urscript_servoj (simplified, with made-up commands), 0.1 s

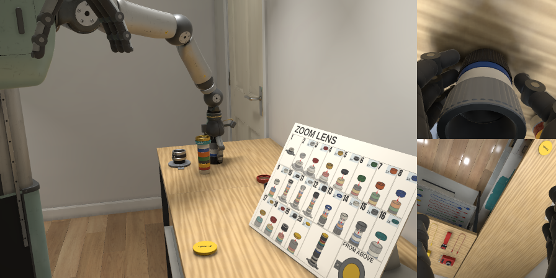R joints 135 -2 -116 81 -71 49 81, 515 45 1348, 0 0 -100, 0 100 0, 126, tips 0 -75 145, 23 74 147, 0 74 147, -23 74 147. L joints -13 84 -108 50 35 28 -87, -45 798 880, 0 -1 -100, 96 -29 0, 61, tips 0 40 145, 23 -37 147, 0 -38 147, -23 -37 146. Torso joints 918. Base. Camera 1231 -270 1363, -75 61 -24, 64 77 -5
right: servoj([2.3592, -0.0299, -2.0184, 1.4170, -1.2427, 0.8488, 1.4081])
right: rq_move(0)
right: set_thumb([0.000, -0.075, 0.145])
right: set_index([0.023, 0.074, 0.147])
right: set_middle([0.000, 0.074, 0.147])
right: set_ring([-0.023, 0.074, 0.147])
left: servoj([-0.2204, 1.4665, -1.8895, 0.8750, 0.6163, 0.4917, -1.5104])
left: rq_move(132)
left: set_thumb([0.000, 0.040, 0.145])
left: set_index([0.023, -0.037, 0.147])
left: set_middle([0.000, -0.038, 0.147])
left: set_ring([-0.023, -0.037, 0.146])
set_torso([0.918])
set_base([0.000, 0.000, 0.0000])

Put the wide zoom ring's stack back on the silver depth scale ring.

left: servoj([-0.2198, 1.4673, -1.8897, 0.8762, 0.6155, 0.4914, -1.5112])
left: rq_move(170)
left: set_thumb([0.000, 0.030, 0.145])
left: set_index([0.023, -0.030, 0.147])
left: set_middle([0.000, -0.030, 0.147])
left: set_ring([-0.023, -0.029, 0.146])
set_base([0.000, 0.000, 0.0001])
